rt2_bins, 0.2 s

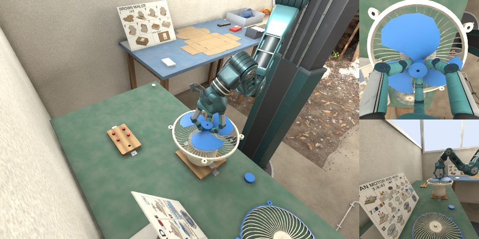R 466 183 973, 0 0 -100, -99 14 0, 32, tips 0 -27 152, 20 11 152, -21 12 152. Base. Camera 774 595 1479, -31 -65 -69, -92 38 5

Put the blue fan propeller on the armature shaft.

0 128 128 125 128 128 128 225 128 128 128 128 128 128 128 128 128 128 128 128
